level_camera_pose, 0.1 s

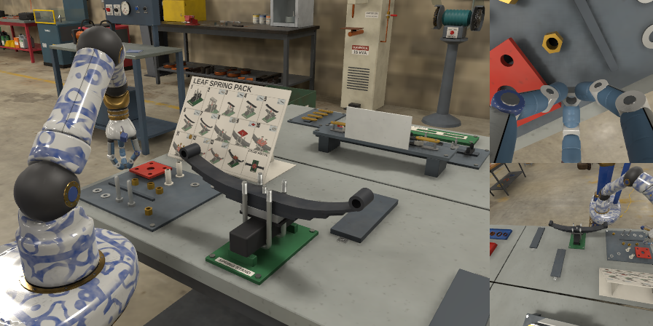R -378 519 1287, 1 100 -1, -99 1 16, 11, tips 0 -13 146, 11 6 146, -13 8 146. Base. Camera 1441, -1 38 93, 100 2 0
R405630572501600499401501516011t500500500i500500500m500500500 B500500500

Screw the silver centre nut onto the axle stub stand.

R408617570500600499401500514000t500515492i482490488m518490489
